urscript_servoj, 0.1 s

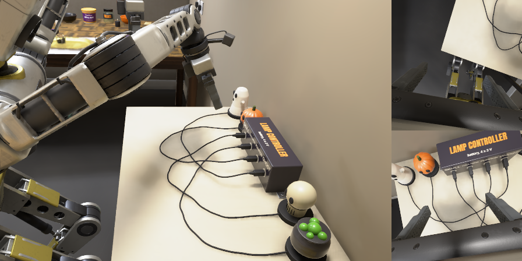R joints 125 13 -106 75 -78 82 -114, 548 -46 174, 42 -6 -91, -13 -99 0, 108. L joints 153 36 -118 94 -41 101 -130, 364 175 256, 0 0 -100, 0 -100 0, 110. Torso joints 222. Base. Camera 273 -756 519, 27 81 -52, 96 -27 7
servoj([2.1819, 0.2219, -1.8575, 1.3054, -1.3604, 1.4317, -1.9831]) # right
rq_move(4) # right
servoj([2.6673, 0.6228, -2.0668, 1.6403, -0.7222, 1.7589, -2.2673]) # left
rq_move(0) # left
set_torso([0.222])
set_base([0.000, 0.000, 0.0000])

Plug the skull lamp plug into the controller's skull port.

halt
